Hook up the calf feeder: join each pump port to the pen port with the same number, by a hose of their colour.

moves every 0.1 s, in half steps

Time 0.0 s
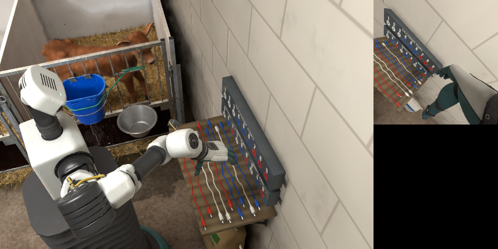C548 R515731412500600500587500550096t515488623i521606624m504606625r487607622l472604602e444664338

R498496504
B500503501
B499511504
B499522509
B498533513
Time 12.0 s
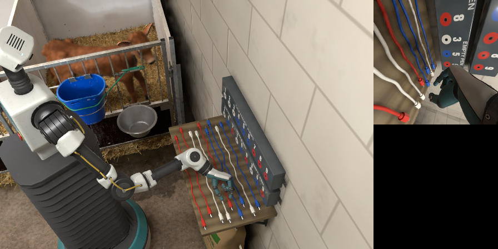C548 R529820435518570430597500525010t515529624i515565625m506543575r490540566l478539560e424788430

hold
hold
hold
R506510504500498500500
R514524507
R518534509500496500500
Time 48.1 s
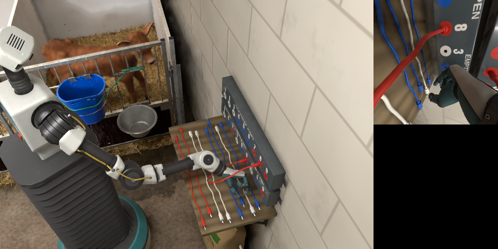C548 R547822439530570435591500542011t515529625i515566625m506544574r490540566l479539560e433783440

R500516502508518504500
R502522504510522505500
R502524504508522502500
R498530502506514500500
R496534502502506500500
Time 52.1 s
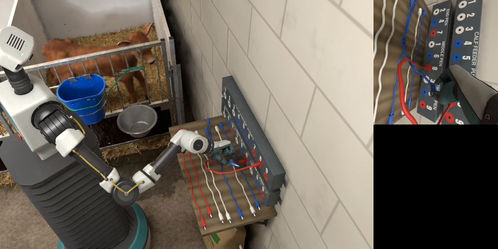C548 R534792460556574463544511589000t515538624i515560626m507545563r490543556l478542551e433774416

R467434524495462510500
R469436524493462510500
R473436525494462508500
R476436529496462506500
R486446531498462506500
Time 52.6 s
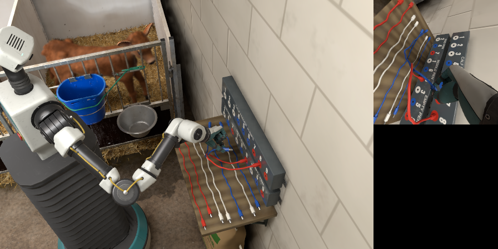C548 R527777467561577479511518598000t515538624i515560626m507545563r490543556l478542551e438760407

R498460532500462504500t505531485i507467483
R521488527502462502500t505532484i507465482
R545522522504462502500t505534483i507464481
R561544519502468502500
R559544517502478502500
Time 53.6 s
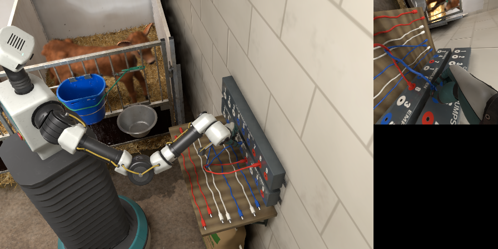C548 R542783476562578503474517595000t515537625i516560626m507545563r490543556l478542551e448763432

Rt503517494i503481493
hold
Rl501500500
hold
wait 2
R494496500
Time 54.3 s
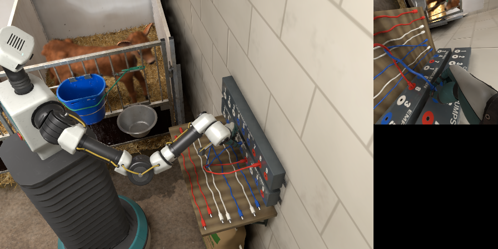C548 R542783476562578503474517595001t515536625i516560627m507545562r490543555l478542550e448763432

hold
hold
R496494500
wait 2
R506496500500500502500
R516496501
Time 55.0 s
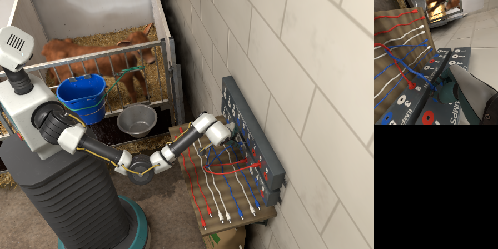C548 R543783476562579503474517595001t515536625i516560627m507545562r490543555l478542550e448762432

R518496505500502502500
R514496507
R512496505
R510496503
R510496505
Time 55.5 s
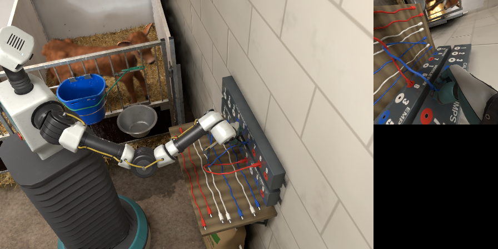C548 R547783476561579503474517595001t516536625i517560627m507545562r490543555l478542550e451760439

R514494505t503522492i503478492m500500501l500500501
R516494505t502525490i503475490
R518496505t501528487i503472487
R514498505t502531486i502468485
R512496505t502533483i503465482
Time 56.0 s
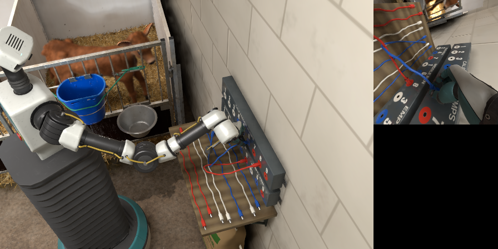C548 R549783477560580503474517595000t518538625i518560627m507545563r489543556l477542551e453757443

R512496505t503534482i505464481
hold
Rt502534483
hold
hold
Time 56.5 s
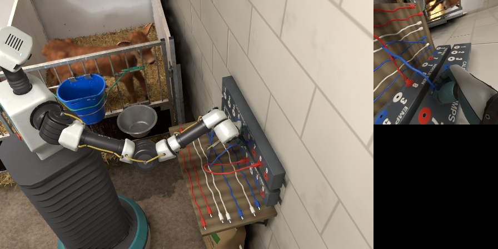C548 R549783477560580503473517595000t518538624i516560627m507545563r489543556l477542551e453757444

R508496500t500518493i503480493
R504496500t501500500i500499500
Rt500498500i500502500
R502498500500500498500t499496500i499503500
R490500497500500494500t498494500i499504499m500500502r500499502l500500501
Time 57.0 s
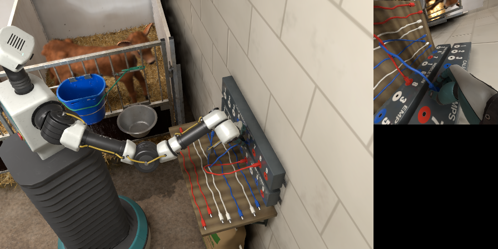C548 R550783477561579503474517595005t518534625i516564627m507545563r489543556l477542551e453757443

R472500495503498490500t497494500i499502499m500498507r501496504l501498505
R462500492503498486500t498497500i500500499m500499504r500499505l501499503
R462498492503496488500t498499500i500498500m500498505r500499503l501498505
R474498497502498492500i500498500m500498504r500501504l500500503
hold
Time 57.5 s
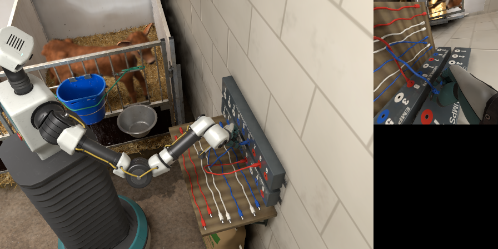C548 R543784476568573505474517595008t515530625i515564626m507542571r490541562l478540557e447764430

R498498504m499500502r500501503l501500502
Rt500506500i501494500m499502503r500499503l501499502
Rt500507498i501492498m500502502
Rt500505499i500495499m500501502
Rt500507498i501492497m500500499
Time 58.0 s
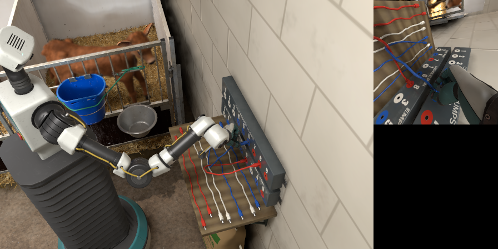C548 R544784476568573505474517595000t515536624i516557625m506544574r490540566l479539559e447764429

Rt501514495i502485494m500500497r500500497l500500498
Rt502521491i504478490l501500497
Rt502518493i504481492m500500497r500500497
R498496502t501512496i502486495m500500497r500500497l501501497
R502496502t501507498i502492498m500500497
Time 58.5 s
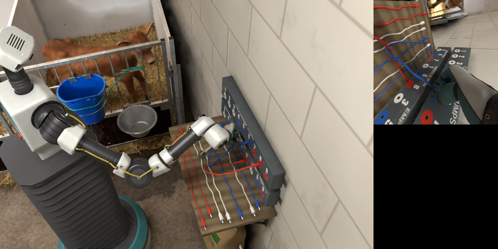C548 R544784476568573505474517595000t515537623i516555625m506544570r490540562l479539556e447764430

R506496502t500504499i501495499m500500497r500501498
R508494502t500506498i501494498m500500499
R512494503t500508498i501492497r500501500
R516496503
R520496503t499510497i501490496
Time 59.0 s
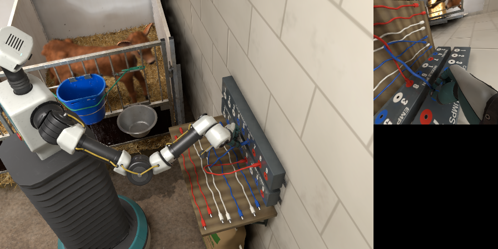C548 R545784476567574506474517595000t519538624i517555625m506544568r490541560l479540554e448763432

R522498505
R524498505500500498500t497511496i502488496m500500499r499500499
R528498505t497512495i502487495l500500499
R530498506t497513495i502486494
R532498506t496509497i501491497m500500499r500501499
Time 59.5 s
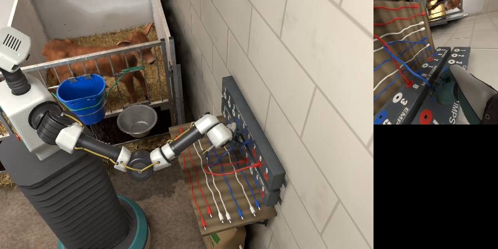C548 R545783477566575506472517595000t520537623i517554624m506544567r490541560l479540554e449762436

R532498506
Rt496511496i501489496
Rt495508498i500492498
Rt495505499i499495499m500500501r500500501l500500501
Rt495507498i500494498m500500502
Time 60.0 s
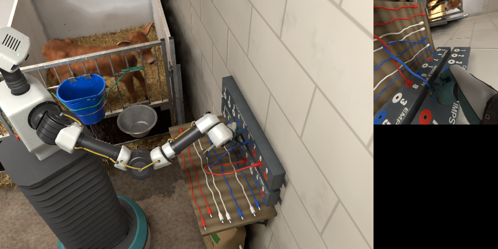C548 R545783477566575506472517595000t521536624i518553625m506544567r490542560l478540554e450761437

Rt495509498i500493498
Rt496510497i500492497
hold
R528500503t496512496i501490496m500500499
R524498503t496513496i501489496r500500499
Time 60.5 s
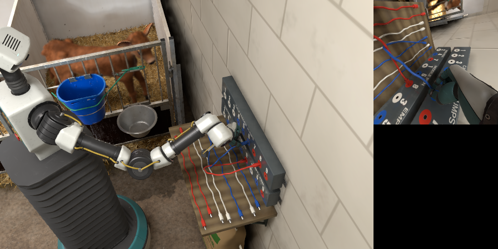C548 R545783477566575506472517595000t521537624i518554624m506544568r490542560l478540554e450761437

R524496501t496514495i501488495m500500498l500500499
R526496501t496515495i501486495
R530496504t497516494i502485494r500500499
R532496504
R528502505t497515494i502486494m500500499r500501499l501501499
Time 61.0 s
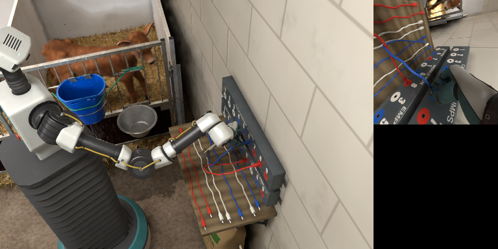C548 R547782477566575506472516595000t521537624i519554625m506544566r490542559l478540554e450761437

Rt495509497i499492497
R524504501t494505499i498496499m500500501r500500501l501500501
Rm500500503r500499502l500499502
hold
hold
Ri500496499m500500501r500500501l500500501
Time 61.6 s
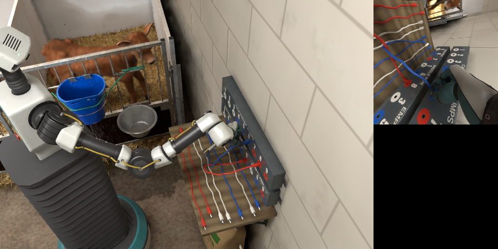C548 R546783477566575506472516595000t519537624i518553624m506544568r490541560l478540555e450760438

R518502501t497505498i500498499m500500502r500500502l501500502
R512500501t496499499i499504500m500499503r500499503l501499502
R504498500t496494500i497510501m500500505r500498503l501499503
R496494502t496492500i497511501r500499503
R484480501t497492501i497512502l500500502
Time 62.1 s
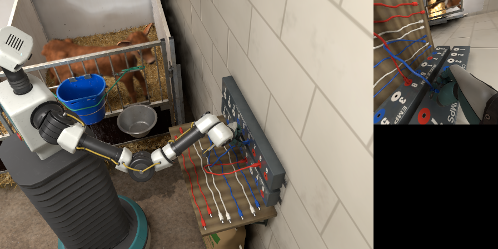C548 R546783477567574506473517595004t516532624i517558624m506544574r490540564l479539558e449762435

R474466503t499496501i497511502r500500502
R468454502500504502500t500499500i499503500l500500501
R470450500502510506500t500501500i500499500
R472446501505520510500
R474448503509526515500
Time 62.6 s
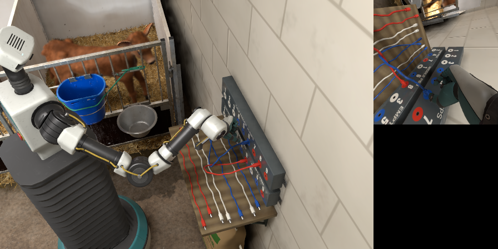C548 R541773477565576502479515597011t515529624i515566625m507544574r490540566l479539560e448761429

R471456511511530519500
R471466520513532519500
R470478530515532521500
R470486534515532519500
R468492536515532519500
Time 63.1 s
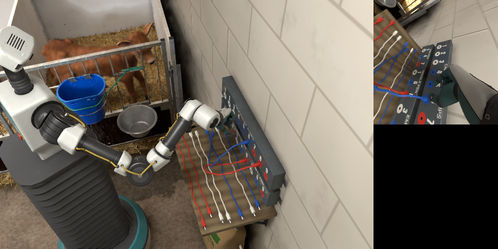C548 R534766482551586496505502600011t515529625i515565626m507544574r490540566l479539560e448762431

R468496536515532519500
R470498536517532519500
R472500537517532517500
R472502539517534517500
R472504537517532517500
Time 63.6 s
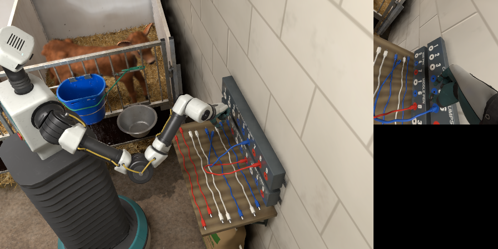C548 R526767491536593496533491594011t515529625i515565626m507544574r490540566l479539560e446768438

R474510539517532517500
R476512535517532515500
R476518535517532515500
R478520533519532515500
R480526531519532515500
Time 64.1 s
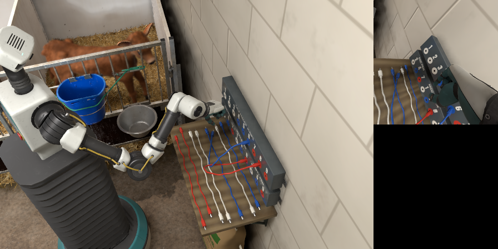C548 R520772500522598503560484579011t515529625i515565626m507544574r490540566l479539560e442775445

R482528529519532515500
R484532529519532513500
R487534527521530513500
R487538525521530513500
R489536521521530513500
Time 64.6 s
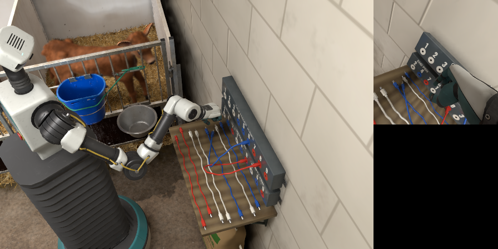C548 R517781508512598516581481556011t515529625i515565626m507544574r490540566l479539560e435782450

R491540522521532513500
R491542520523532513500
R493542518523530513500
R493542516523528511500
R495542516525530511500
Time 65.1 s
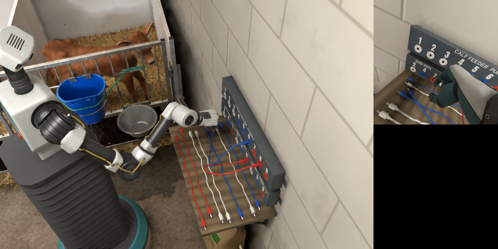C548 R515791512507595531593482531011t515529625i515565626m507544574r490540566l479539560e428788453

R493546516525530511500
R493544516525528511500
R493546518527528511500
R495548518527528511500
R495550518527526511500
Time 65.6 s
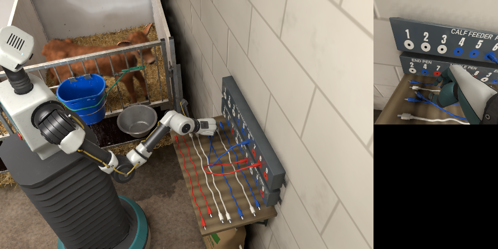C548 R515804518508585552599490501011t515529625i515565626m507544574r490540566l479539560e419793455

R493556520527526511500
R493564524527524511500
R493566528522518509500
R493562526514512505500
R493548520
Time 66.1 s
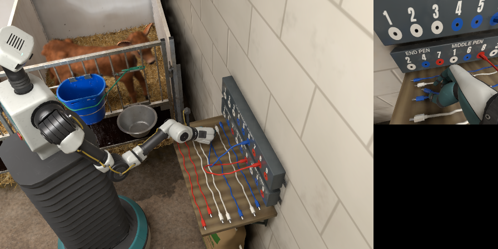C548 R514820524512574566598500482011t515529625i515565626m507544574r490540566l479539560e413796459

R493530512502504500500
R496510506
hold
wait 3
R498496500
R500496500
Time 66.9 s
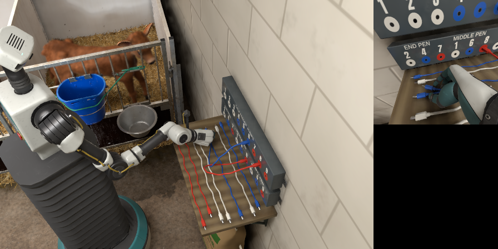C548 R513824526513573567598501480011t515529625i515565626m507544574r490540566l479539560e411797461

hold
hold
hold
R507504510
R519510521
R525514527
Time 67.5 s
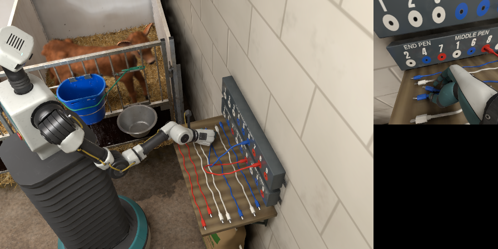C548 R515825528513573567598501480011t515529625i515565626m507544574r490540566l479539560e413795463

R525516525500500498500
R517518515
R510520505
R506512496
R512502495
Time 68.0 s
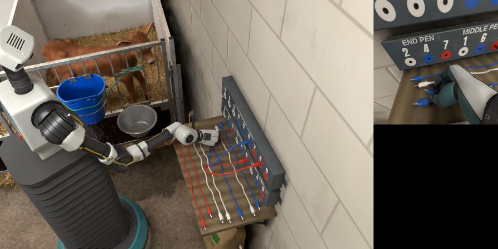C548 R520831531513573567598500481011t515529625i515565626m507544574r490540566l479539560e417793468

R516496497
R514496497
R502502500
R492506502
R488514503
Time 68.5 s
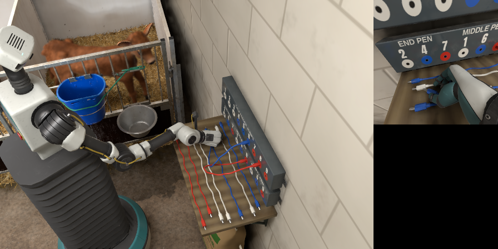C548 R522831530513573567598500480011t515529625i515565626m507544574r490540566l479539560e419791468

R490516501
R494512500
hold
Ri500499500
Rt498504500i500494500
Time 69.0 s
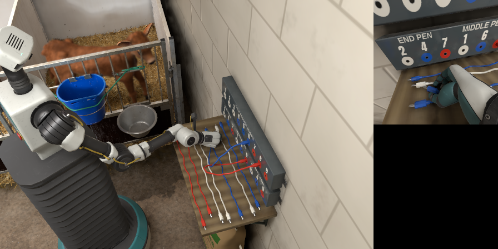C548 R522833530514573567598499480010t516529624i515565626m507544574r490540566l479539560e418792468

Rt499505500
Ri501493500
Rt499506500i501493500
Rt499503500i501492500
Rt499507498i501491497
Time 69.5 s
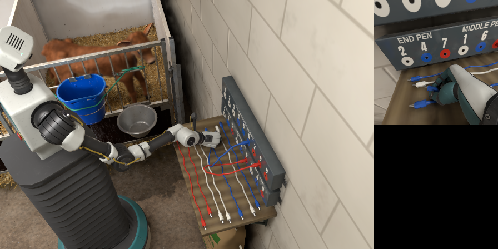C548 R522833530514573567598499480004t517533625i516560627m506544574r490540566l479539560e418792468

Rt500519492i503479490m500500497r500500498l500501498
Rt502531486i506469483r500500497l501500497
Rt503534483i507468482m500500497r500500497l501500497
Rm500500497r500500497l501500497
Rt502533484m500500497r500500497
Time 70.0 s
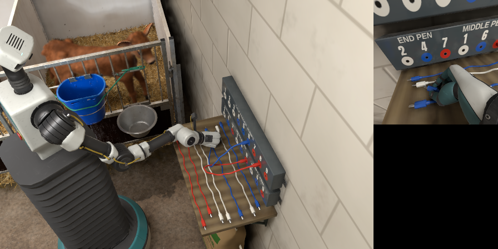C548 R522833530514573567598499480001t517534624i516557625m507544570r490540563l479539556e418792468

Rm500500497r500500497l500500498
Rm500500497r500500497l500500498
hold
R496496502500502502500m500500497r500501498l500501498
R494478502500508502500
R496460494500516504500m500500497r499501498
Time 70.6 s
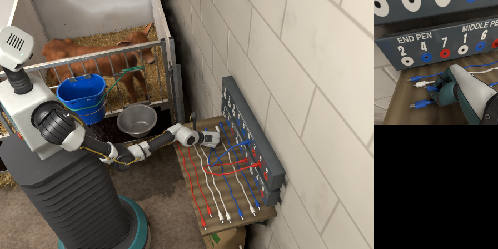C548 R522832530515573567598500478001t516535624i516558626m507544565r491540558l479540552e418792469

R501446478502526504500t502526489i505474488r499501498l500501499
R504448462504534506500t501518494i503482493m500501498l500501498
R505456450504538506500t501516495i503484494r500501499l500501499
R507464446502538506500t501519493i503480492r500502499
R507474444502538506500t502523491i504478490
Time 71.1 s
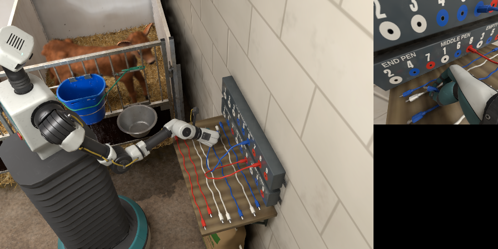C548 R523822521529573562588505452003t516534624i516558626m507545563r490542556l478542551e416794466

R507476444504540506500t503526489i505475488
R507478446504540506500t502524490i504476489
R507476446504540506500t502520493i503481492
R509476446502540506500t501516495i501484494
R509478446502538506500t503516495
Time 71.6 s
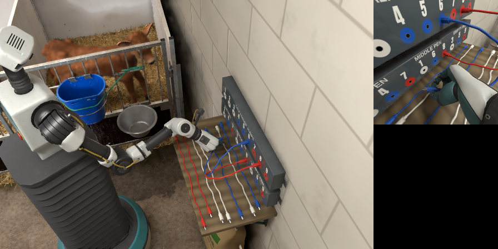C548 R527817506545573551566512426002t514534624i519558626m507545562r490543556l478542551e417793465

R511480448502538504500t504518494i500482493
R515484447502540504500t505517494i503484494
R523484447502540504500t504517494
R531490450502536504500
R536498460502530504500
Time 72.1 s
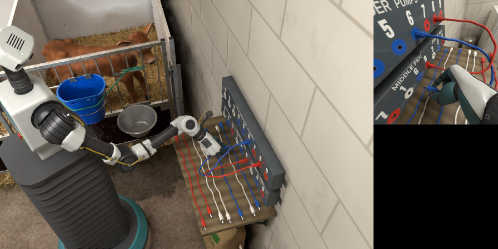C548 R533813493557574536537515409003t517534624i516558626m507545562r490543556l478542551e424789465

R531506476502522504500
R524508493502512502500
R512506503500506502500
hold
R498496502
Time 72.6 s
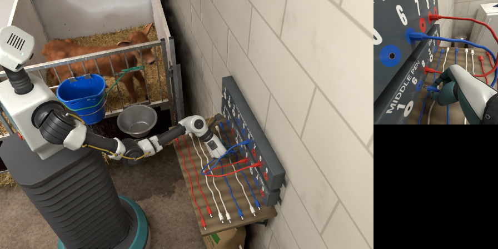C548 R538816490559575530526517405003t517534624i516558626m507545562r490543556l478542551e429784469

hold
hold
R508496500500498502500
R518496503500496506500
R520494505
R516496505
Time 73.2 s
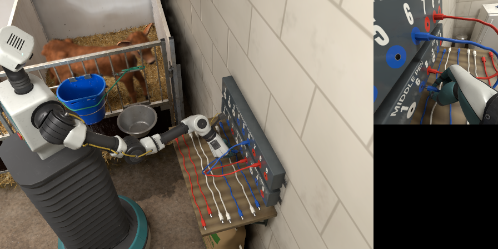C548 R542816490556577531527518405003t517534624i516558626m507545562r490543556l478542551e432781470

R512496505
R510494505
R510494507
R512494509t503520493i503481492
R511494511t505523491i504477490
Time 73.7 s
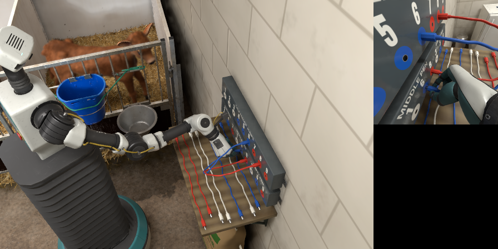C548 R544816491556577531527518405002t516534624i516558626m507545562r490543556l478542551e435777473

R509494511t505526489i505474488
R508494508t505529487i506472486
Rt506531486i507469484
Rt506532485i507467483
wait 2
R504494504t503517494i503482493
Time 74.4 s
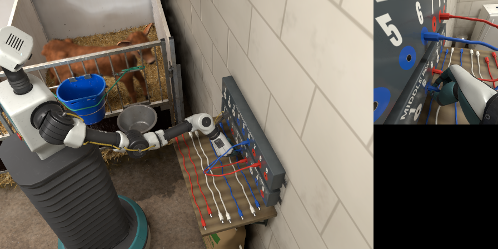C548 R545816492556577530527518405001t515535624i516558626m507545562r490543556l478542551e436776474

R502496502t500499500i500499500
Rt500498500i500502500
R500496502t501496500i500504500
R488500499500500496500t501497500
R474502495500502492500
